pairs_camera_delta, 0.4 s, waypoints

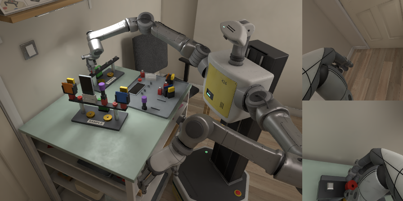R -397 -201 1466, -1 79 61, -54 -52 67, 19, tips 16 33 133, 27 64 134, 9 72 136, -11 47 60. L 26 255 718, 0 79 61, 93 -23 30, 104, tips 9 10 133, 25 -112 135, 6 -113 135, -11 -113 131. Base. Camera 872, 0 -79 -61

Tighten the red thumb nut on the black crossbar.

R: position x=+2 y=-1 z=+1 rotation rx=-0.3 ry=-12.9 rz=-10.2 grip=+5 thumb thumb_x=+0 thumb_y=-2 thumb_z=+0 index index_x=-1 index_y=+4 index_z=+0 middle middle_x=+0 middle_y=+3 middle_z=+0 ring ring_x=+0 ring_y=+0 ring_z=+0 | L: position x=+0 y=+0 z=+0 | base forward=+0 left=+0 turn_left=+0.0
